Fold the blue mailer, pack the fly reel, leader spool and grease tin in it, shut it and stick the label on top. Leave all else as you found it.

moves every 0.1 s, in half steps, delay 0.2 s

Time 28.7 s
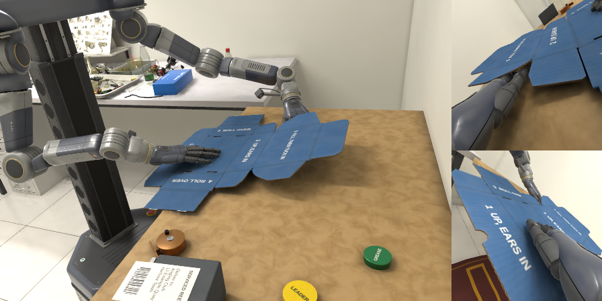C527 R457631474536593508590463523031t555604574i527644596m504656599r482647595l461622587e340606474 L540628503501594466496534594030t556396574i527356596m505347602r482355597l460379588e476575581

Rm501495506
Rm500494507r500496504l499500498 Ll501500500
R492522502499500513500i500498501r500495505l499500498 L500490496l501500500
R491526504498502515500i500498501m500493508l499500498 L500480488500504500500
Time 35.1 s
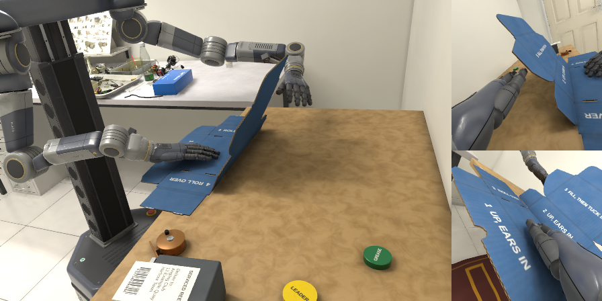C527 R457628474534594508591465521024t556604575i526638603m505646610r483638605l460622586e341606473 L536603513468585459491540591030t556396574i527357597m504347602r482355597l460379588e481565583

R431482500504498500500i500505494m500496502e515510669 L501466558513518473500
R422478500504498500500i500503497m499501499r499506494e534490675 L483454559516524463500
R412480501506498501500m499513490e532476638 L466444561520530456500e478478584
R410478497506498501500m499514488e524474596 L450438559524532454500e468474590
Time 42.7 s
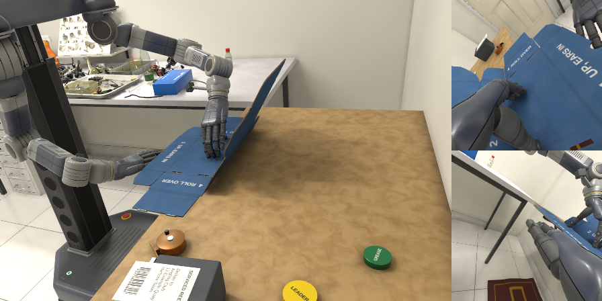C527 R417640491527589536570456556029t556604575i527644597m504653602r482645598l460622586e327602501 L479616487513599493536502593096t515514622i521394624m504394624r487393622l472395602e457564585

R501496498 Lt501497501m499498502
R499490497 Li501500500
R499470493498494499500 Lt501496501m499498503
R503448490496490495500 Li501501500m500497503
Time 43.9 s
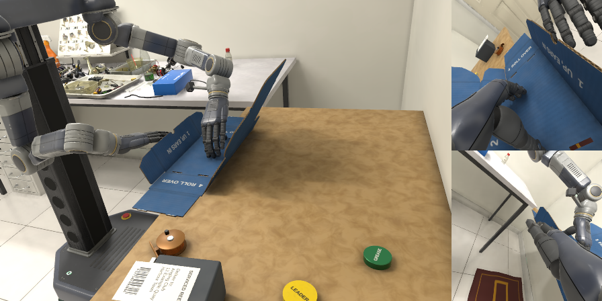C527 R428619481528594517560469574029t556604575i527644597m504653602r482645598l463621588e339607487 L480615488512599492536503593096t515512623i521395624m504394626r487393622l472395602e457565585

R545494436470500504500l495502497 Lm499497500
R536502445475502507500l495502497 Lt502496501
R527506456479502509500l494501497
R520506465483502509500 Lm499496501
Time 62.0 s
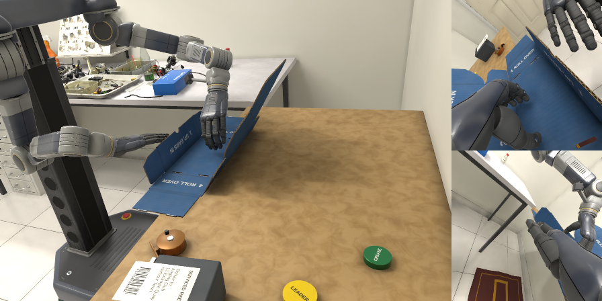C527 R424620479529594519560467573030t556604575i527644597m504654602r482645598l460623585e338608488 L480608488512599497536499593060t515489624i521417625m504411625r487411622l473410609e459560585

R528500491 L521494516499512502500t501487498i500508499m500503499r500506500
R526500490 L524496518499516502500t500498500i500502500m500505500l500501500
R516498493 L526496519499518502500t500492499i500505500m500505500
R497496501 L528496520497518501500t500504501i500497501m500501501
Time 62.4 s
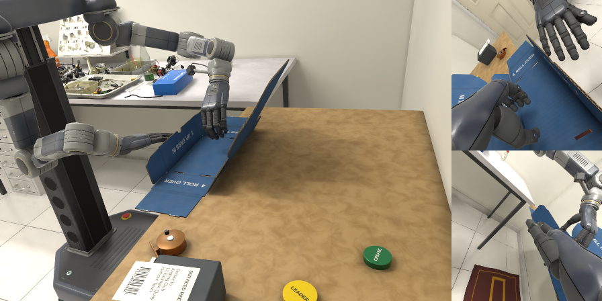C527 R430619476529594518560468573030t556604575i527644597m504654602r482645598l461623585e343608483 L482604490512599496541499591045t515482624i521425625m504419625r487423622l473422609e460558585

R474480497500504504500 L527496522497518501500m500501500
R454456476496510516500 L527496522497518501500
R445438455494516527500 L528496520499516502500t500502500
R445432443494518531500 L528496520499516502500
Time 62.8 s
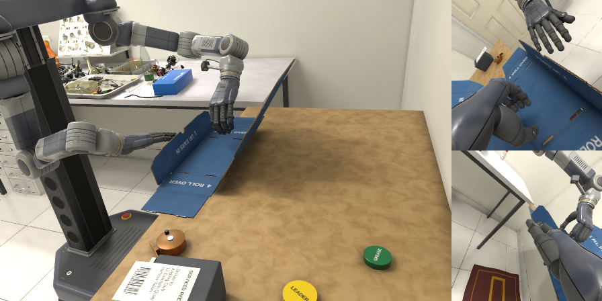C527 R430617475528594518561469573030t556604575i527644597m504654602r482645598l460622585e344608482 L488603494510599493553501585040t515480624i521426626m504423625r487424622l473422609e460557584

R451442445495516529500 L522496517498514499500
R467462456495512520500e530492448 L515496511498510499500
R481474469497508514500e504490440 L508498507500506500500
R483480474498508512500e487488433 L505498507500504500500
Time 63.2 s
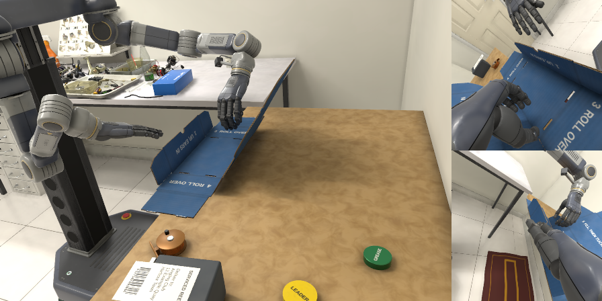C527 R418604464510599511574485566030t556604575i527644597m504654602r482645598l460622585e352608474 L494602498508599490563503578042t515482624i521425626m504424625r487424622l473422609e461556581

R481484473497508514500e483486433 L506498506500504500500
R483484474498506512500e485482434 L506498506500506500500
R479482456498508515500e480472422 L504498505
R471482429498512520500e469460404
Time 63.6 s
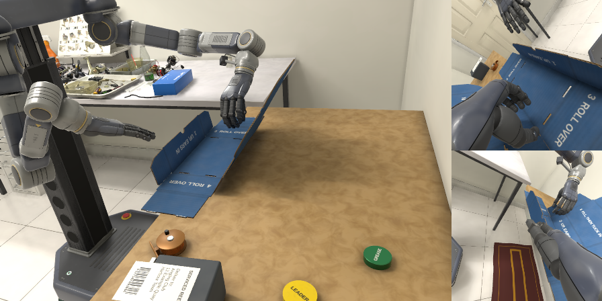C527 R414599458501600508579495561030t556604575i527644597m504654602r482645598l460622585e351605461 L496602500507599489566503575042t515482624i521425626m504424625r487424622l473422609e461555579

R469482404503508511500e455450405
R473486388510500494500e438448419
R481490379515496486500e434440426
R489494374516494484500e443428426
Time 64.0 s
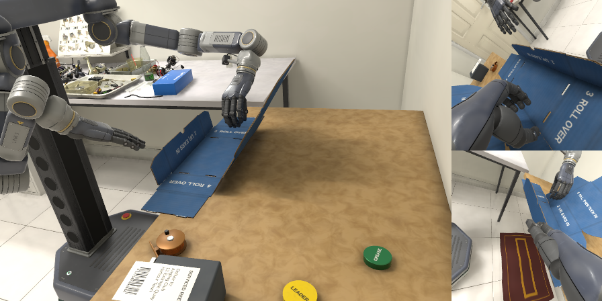C527 R408595443490599508583503556030t556604575i527644597m504654602r482645598l460622585e343597442 L497602500507599489567503574042t515482624i521425626m504424625r487424622l473422609e462554578

R500496378514496483500e459422431
R508498388513498482500e484434443
R519504398513508482500e513458461
R529514408513518482500e529480477
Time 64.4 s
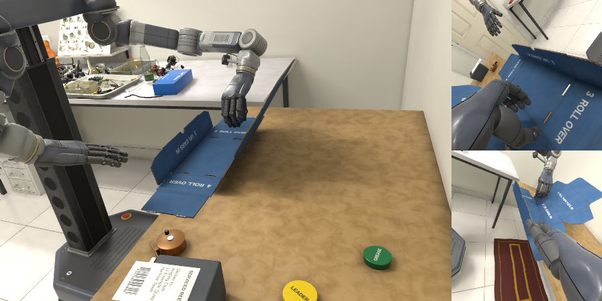C527 R406594417501598520580487559030t556604575i527644597m504654602r482645598l460622585e331583426 L496602500507599489567503574042t515482624i521425626m504424625r487424622l473422609e462554578

R541524415512522484500e537488484
R551534421512524484500e547486483
R559540428511524485500
R562542434510522487500
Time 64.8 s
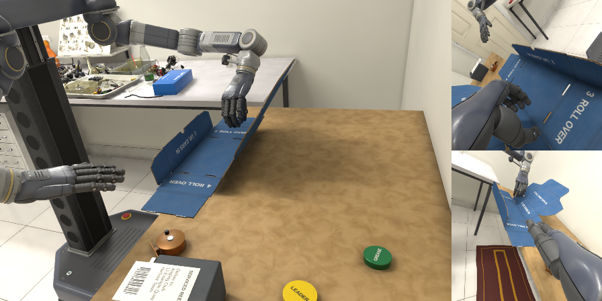C527 R413597395516594529583471548030t556604575i527644597m504654602r482645598l460622585e335576420 L496602500507599489567503574042t515482624i521425626m504424625r487424622l473422609e462554578

R550532457508516491500
R524516486
hold
R499498506498500499500
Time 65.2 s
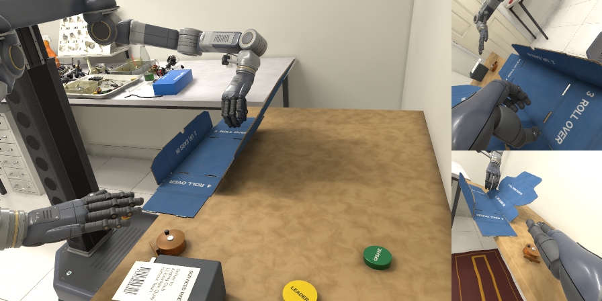C527 R425604381530590533586460532030t556604575i527644597m504654602r482645598l460622585e347572417 L497602500507599490567503574042t515482624i521425626m504424625r487424622l473422609e462554578

R498498503
hold
hold
L500500504
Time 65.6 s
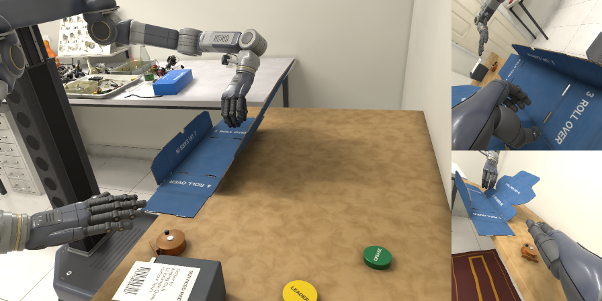C527 R426605381531589532586459532030t556604575i527644597m504654602r482645598l460622585e348572417 L496602500507599489567503574042t515482624i521425626m504424625r487424622l473422609e462554578

L499500506
hold
hold
hold
B501498505
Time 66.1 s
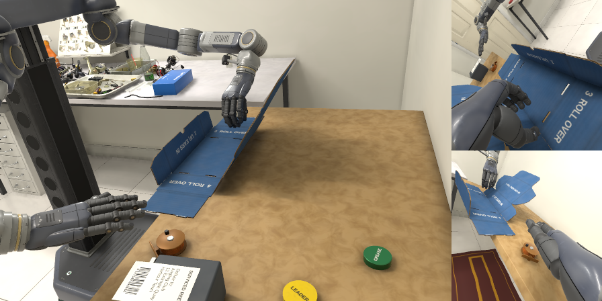C527 R426605381531590532586459532030t556604575i527644597m504654602r482645598l460622585e348572417 L497602500507599489567503574042t515482624i521425626m504424625r487424622l473422609e462554579

B503493517
B505486534
L500500500 B507479548
B509475559
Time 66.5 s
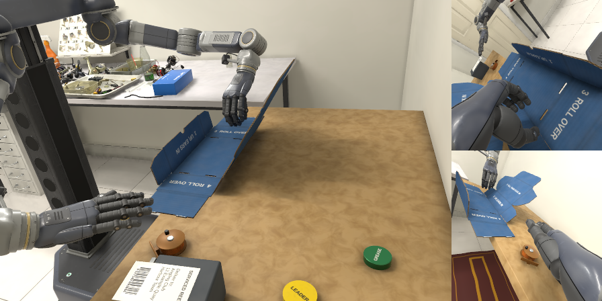C527 R429605382530590533585459533030t556604575i527644597m504654602r482645598l460622585e350572415 L497602503507599490566503575042t515482624i521425626m504424625r487424622l473422609e461554580

B511472566
B511472568
B511473565
B509476557
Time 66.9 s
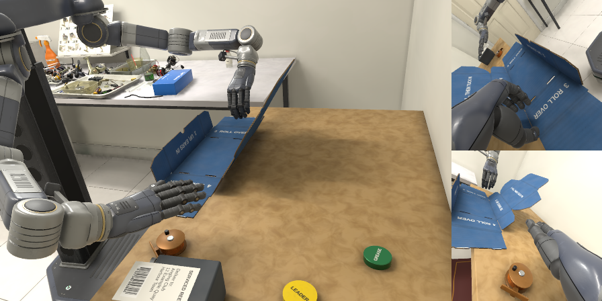C527 R458605387523589538577459549030t556604575i527644597m504654602r482645598l460622585e370572406 L501602519509599491549503587042t515482624i521425626m504424625r487424622l473422609e451554587

B507481546
B505488531
B503494515
hold
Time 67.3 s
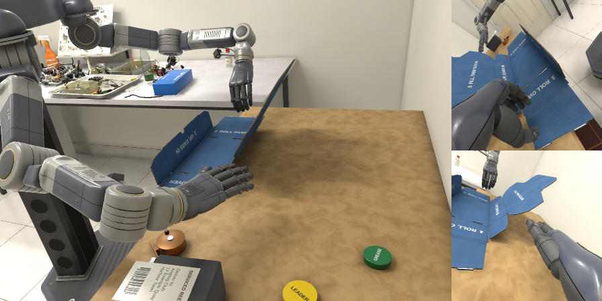C527 R480605396517589541568459561030t556604575i527644597m504654602r482645598l460622585e393572401 L502602533510599493535503594042t515482624i521425626m504424625r487424622l473422609e441554593

hold
hold
hold
hold
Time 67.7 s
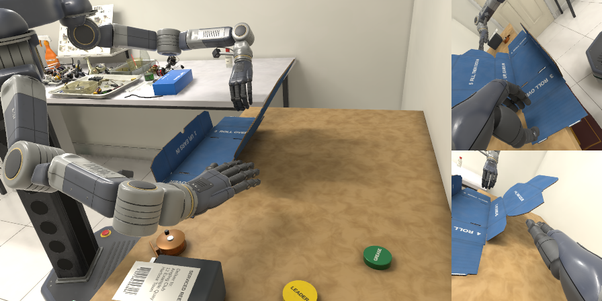C527 R482605397516590541567459562030t556604575i527644597m504654602r482645598l460622585e396572400 L502602535511599493534503594042t515482624i521425626m504424625r487424622l473422609e439554593

R523522497 L522528489
R546542496 L544554479
R550540510 L536556481
R540524527 L513542493
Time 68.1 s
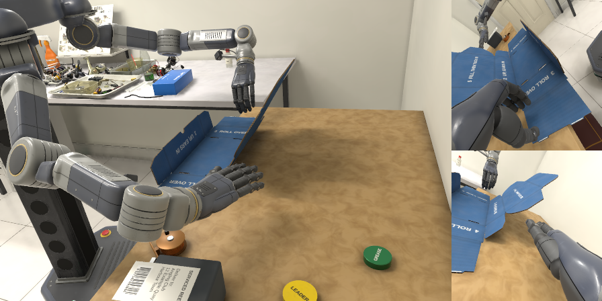C527 R485608396516589542567459562030t556604575i527644597m504654602r482645598l460622585e399571401 L505606533511599493534503594042t515482624i521425626m504424625r487424622l473422609e440554590

R532510553 L496538502
R532502578 L493540505
R531500587 L494538503
R532502582
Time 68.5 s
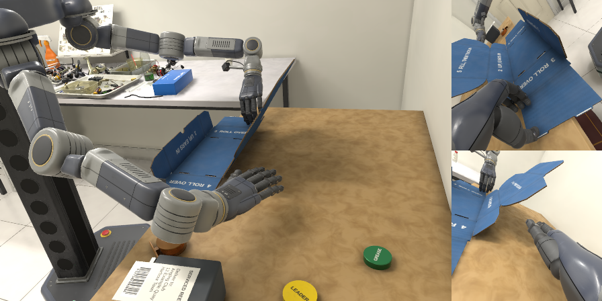C527 R495613404516589542567459562030t556604575i527644597m504654602r482645598l460622585e408569405 L509614531511599493534503594042t514482624i521425626m504424625r487424622l473422609e443556580

R531500575e497522514
R523496568502500501500 Li501499500
R505482549508500507500 Lt502498501
R483468530514500512500
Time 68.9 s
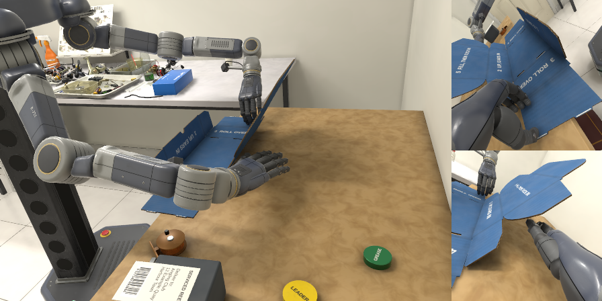C527 R501613421516590541567459562030t556604575i527644597m504654602r482645598l460622585e407575409 L508614531512599493534502594043t514483624i521426625m504424625r487424622l473422609e443556579

R460450526518500522500
R442438534521500528500 Lt502498501
R424436542521498532500
R410442546517498535500e445520487
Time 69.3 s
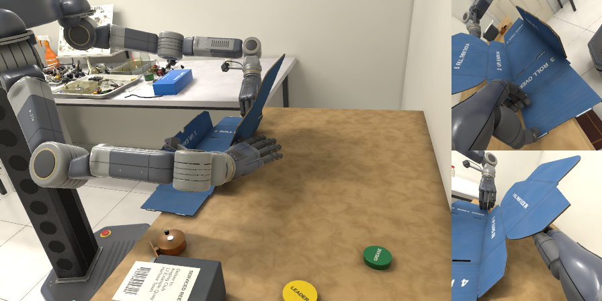C527 R496606428508587549571460559030t556604575i527644597m504654602r482645598l460622585e404578409 L509614531512599494533502594043t514482624i521425625m504424625r487424622l473422609e443556579

R402456548510500535500e439522491 Lt502497502i500499501
R401472550502502533500e439524498
R408494549493502528500t500500499e441526506 Lt503497501
R415512549486502524500e447526512
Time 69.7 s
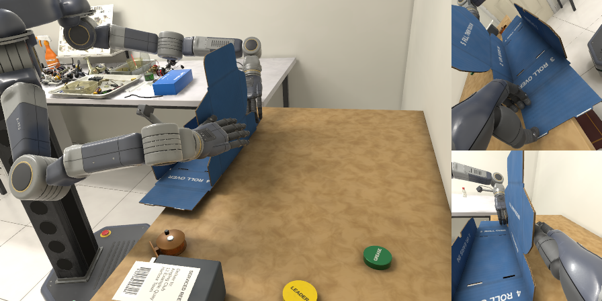C527 R476594438488580559579472554030t556604575i527644597m504654602r482645598l460622585e392583407 L509614531512599494534502594043t514482624i521425625m504424625r487424622l473422609e444556579

R429528545479500520500e456524512
R445540540471498518500t499501500
R480538528453482522500t502500500
R513526514437466526500t499500500
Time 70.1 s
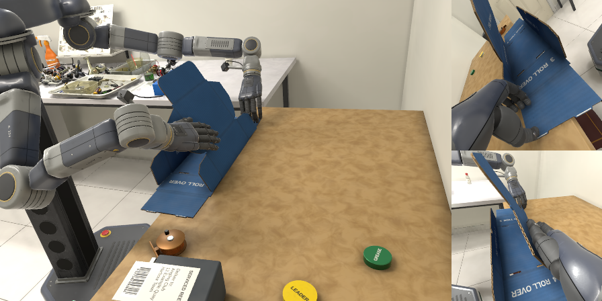C527 R455597448472583549583495555029t555604574i527644597m504654602r482645598l460622585e380589409 L508614531512599494534501594042t514481625i521425626m504425625r487424622l473422609e444555579

R522514501444462519500t500500501 Li500499500
R511510497462466506500
R499514497478474502500m500498502 Lt503498500
R495518502488482505500i499496504
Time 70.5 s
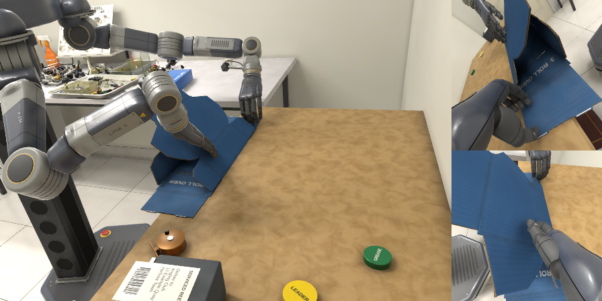C527 R455602449455589511571527565031t555604574i527645595m504655600r482645598l460622585e394578403 L509614531512599494534501594042t515482625i521425626m504425625r487424622l473422609e444556579

R494520503492488507500i500496505m501495505 Lt504498500
R494522506i500493508m502495506
R494520506i501493509m502493508 Lt504497500
Ri501492510m503493509
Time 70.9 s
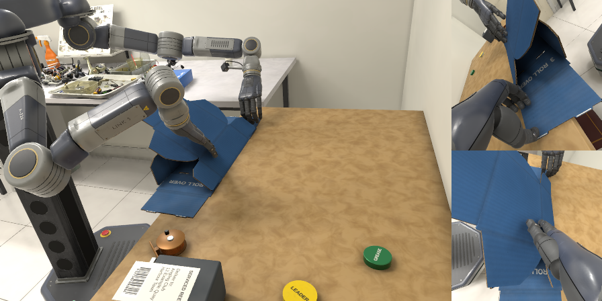C527 R455602447458591499564531570034t556604574i526648590m503658596r482645598l460622585e396576403 L508614531512599494534501594042t514482624i521425625m504425625r487424622l473422609e444556579

Ri501492510m503492509
Ri500491510m503492509 Li500498500
Ri500492509m503492509
Ri500492509m503492510 Lt505496500
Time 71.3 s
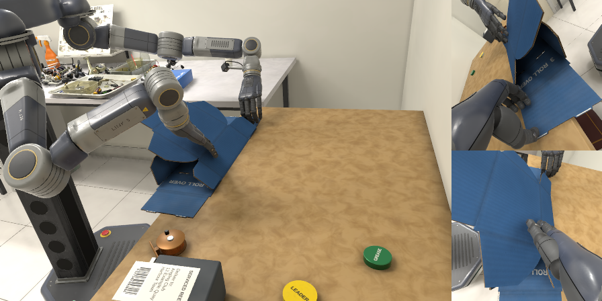C527 R456603448459591499564530570032t556604574i527646593m504656598r482645598l460622585e395576403 L508614531512599494534502594042t514482624i521425625m504425625r487424622l473422609e444556579

Rm503491510 Lt505497501
Ri500492509m503493508 L495536504
Ri499492509m503491510
Ri499492510 Lt505497501
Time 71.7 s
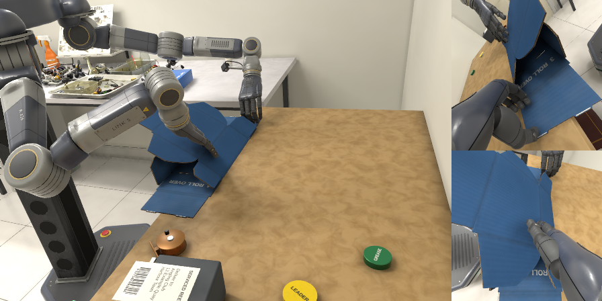C527 R456603448458591499564530570031t556604574i527645595m504655599r482645598l460622585e396576403 L509614531512599494534502594042t515482624i521424625m504425625r487424622l473422609e444556579

Ri499491510 Li499500501
Ri499492509m503491510
Ri499492509m503491510
Ri499493508m503491510 Li500500501
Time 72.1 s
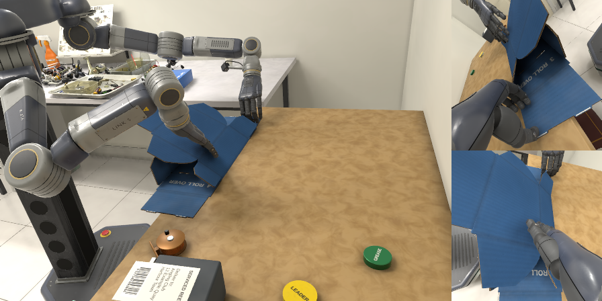C527 R456603448458591499564530570030t556604574i527644596m504655600r482645598l460622585e396576403 L509614531512599494534501594042t514481624i521424625m504425625r487424622l473422609e444556579

Ri499492508m503490510
Ri499492508 Lt506497501
Ri499493507 L495538504498500503500
Ri498493506m503491510
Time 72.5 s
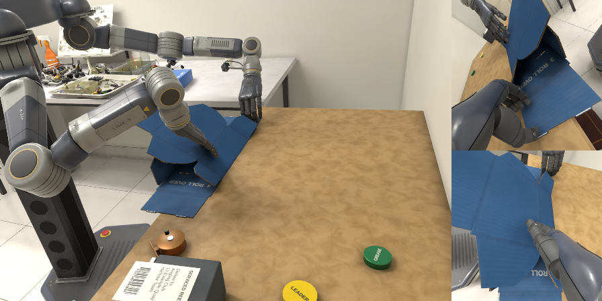C527 R456603448458591499564530571030t556604574i527643598m504654601r482645598l460622585e396576403 L509614531512599493534502594042t514482624i521425626m504425625r487424622l473422609e444556579

hold
Rm504490510 Li500500499
Ri498493507 L495538504
Ri499494506
